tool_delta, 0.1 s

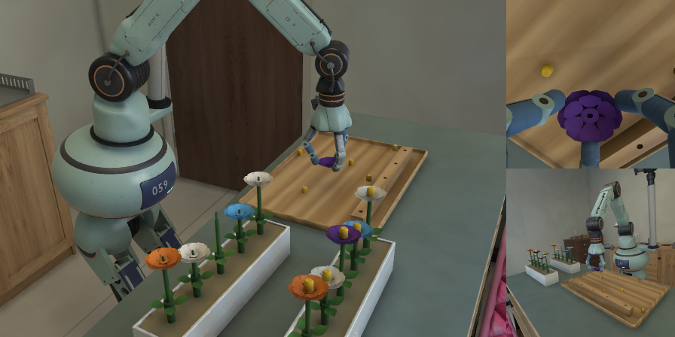R 167 604 1181, 1 100 0, 98 -1 -21, 50, tips 0 -33 147, 28 16 147, -29 16 146. Base. Camera 699, -2 46 89, 100 3 0

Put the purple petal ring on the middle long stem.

R462486468500500504485t500502499i496498499m503498499 B500500500
